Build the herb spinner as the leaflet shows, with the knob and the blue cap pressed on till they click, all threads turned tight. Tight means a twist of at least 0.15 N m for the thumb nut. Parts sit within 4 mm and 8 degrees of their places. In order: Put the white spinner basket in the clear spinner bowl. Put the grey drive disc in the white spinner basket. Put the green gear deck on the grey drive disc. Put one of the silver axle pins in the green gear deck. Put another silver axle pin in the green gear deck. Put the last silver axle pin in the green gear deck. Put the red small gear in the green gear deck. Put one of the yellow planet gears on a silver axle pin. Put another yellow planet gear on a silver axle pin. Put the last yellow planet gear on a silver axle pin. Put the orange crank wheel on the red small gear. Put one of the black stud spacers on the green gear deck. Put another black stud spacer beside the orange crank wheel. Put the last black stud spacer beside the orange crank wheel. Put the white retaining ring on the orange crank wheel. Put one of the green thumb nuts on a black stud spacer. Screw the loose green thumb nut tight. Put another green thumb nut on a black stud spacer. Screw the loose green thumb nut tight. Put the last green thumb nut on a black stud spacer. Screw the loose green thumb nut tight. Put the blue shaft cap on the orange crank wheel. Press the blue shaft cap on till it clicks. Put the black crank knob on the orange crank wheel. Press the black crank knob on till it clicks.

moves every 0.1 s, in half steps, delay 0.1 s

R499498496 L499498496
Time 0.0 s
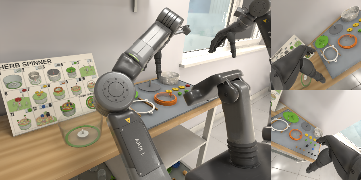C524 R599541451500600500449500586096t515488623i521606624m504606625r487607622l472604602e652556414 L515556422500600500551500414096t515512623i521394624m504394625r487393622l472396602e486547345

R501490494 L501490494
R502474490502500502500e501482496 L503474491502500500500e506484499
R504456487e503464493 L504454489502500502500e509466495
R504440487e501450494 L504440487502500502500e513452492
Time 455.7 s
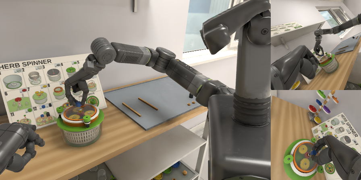C524 R446580398500600501400500508013t515530624i524559625m505558625r490543556l478542551e531549445 L443573331512564576490577437000t521456580i518453624m506456574r490460566l478461560e482560221

hold
R504500499
R506502497t502520494i497489496m501491496
R507502495
R509502495
R509504495
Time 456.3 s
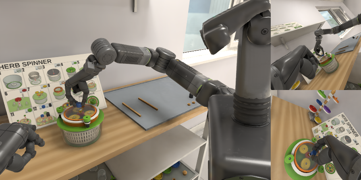C524 R446580398500600501400500508014t515529624i523559625m507558625r490543556l478542551e531549445 L444573331512564576490577437000t521456580i518453624m506456574r490460566l478461560e482560221

R507506495
R505506495
R504508497
R504508499
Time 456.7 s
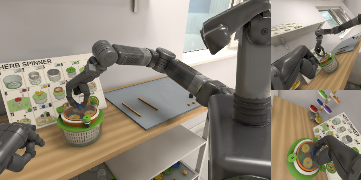C524 R447582396500600501400500508014t515529624i523559625m507558625r490543556l478542551e531550445 L444573331512564576490577437000t521456580i518453624m506456574r490460566l478461560e482560221

R502510502
R502508502
R502510502
R502506500
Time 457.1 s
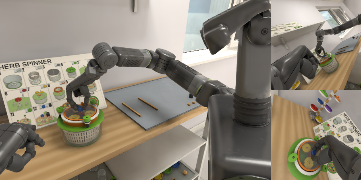C524 R447584396500600501400500508014t515529624i523559625m507558626r490543556l478542551e531551445 L443573331512564576490577437000t521456580i518453624m506456574r490460566l478461560e482560221

hold
R502498502
R502498502
hold
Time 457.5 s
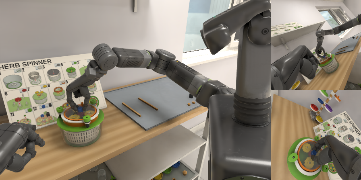C524 R447585396500600501400500508014t515529624i523559625m507558625r490543556l478542551e531551445 L444573331512564576490577437000t521456580i518453624m506456574r490460566l478461560e482560221

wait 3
R504498499t501513497i499494498m499495498
R504496499t500502500i500499500m500499500
Rt500499500i500501500m500501500
Rt500499500i500501500m500501500
Rt500498499i500502499m500502499
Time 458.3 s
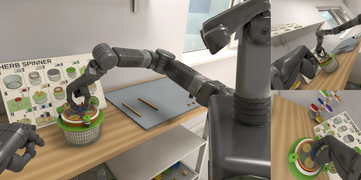C524 R447584396500600501400500508018t515527625i523560626m507560626r490543556l478542551e531551445 L443573331512564576490577437000t521456580i518453624m506456574r490460566l478461560e482560221

Ri500503500m500503500
R502494502t500494500i500509500m500511500r500499502l500499502
R502490502i500509500m500511500r500499504l501498503
R502484502t500498500m500507499r500497505l501498506
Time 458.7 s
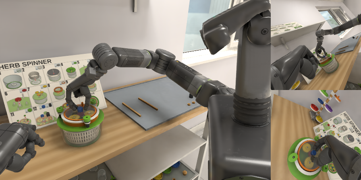C524 R447584396500600501400500508028t515523624i523567625m507567626r490542557l478541552e531551445 L444573331512564576490577437000t521456580i518453624m506456574r490460566l478461560e482560221

R502478500500500502500r500499506
R496474501499500506500l500500503
R490476502500500512500r500501503l500500502
R482484503501500518500r500500502l500500502
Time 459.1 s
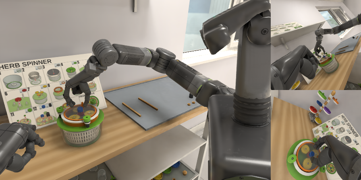C524 R446580396496600501400496508033t515523624i523571625m507571625r490540564l478540558e531550445 L444573331512564576490577437000t521456580i518453624m506456574r490460566l478461560e482560221

R480494501501500520500r500500502
R486504500500500516500
R494508499
hold
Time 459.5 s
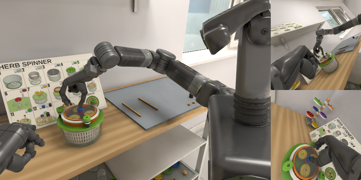C524 R442580396486599501401486508033t515523624i523571625m507571625r490540566l478540559e532551446 L443573331512564576490577437000t521456580i518453624m506456574r490460566l478461560e482560221

R502500502
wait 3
R502502500
R498510502
R498516502
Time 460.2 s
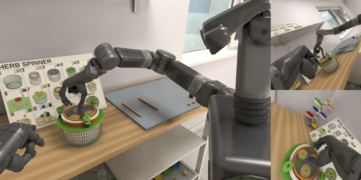C524 R442580396486599501401486508033t515523624i523571625m507571625r490540566l478540559e532552446 L444573331512564576490577437000t521456580i518453624m506456574r490460566l478461560e482560221

R500520502
R500526502
R498530502t500499501
R499532504
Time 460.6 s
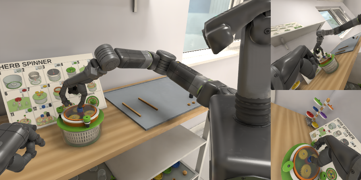C524 R442581396485599501401485508032t515524623i523571625m507571625r490540566l478540559e532553446 L444572331512564576490577437000t521456580i518453624m506456574r490460566l478461560e481560222

R499532504
R497534505
R497536505t501496502
hold
Rt501495502
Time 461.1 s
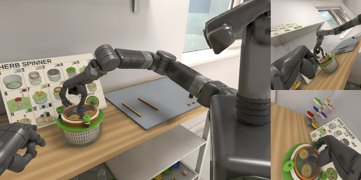C524 R442581396485599501401485508031t514525624i523571625m507571625r490540566l478540559e531553446 L444572331512564576489577437000t521456580i518453624m506456574r490460566l478461560e481560222

hold
Rt501494502
hold
R496504503500500500500t502489502i500503500m499503500
R497512505t502486501i500505500m499505500
R497518505502500502500t502486501
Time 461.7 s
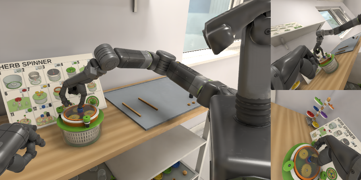C524 R441581396486599500401486508038t515521625i523574625m506574625r490540566l478540559e531553446 L443573331512564576490577437000t521456580i518453624m506456574r490460566l478461560e481560222

R504510501t502488500
R506498501
R504488501t501489500
R507480503
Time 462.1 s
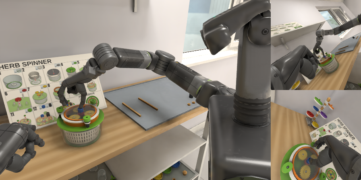C524 R441580396487599501401487508050t517511625i523576625m506576625r490540566l478540559e531552445 L443573331512564576490577437000t521456580i518453624m506456574r490460566l478461560e481560221

R524480512t499503499
R545488527500502500500t498508499
R570496546e563500541
R588500557500502498500t499504500
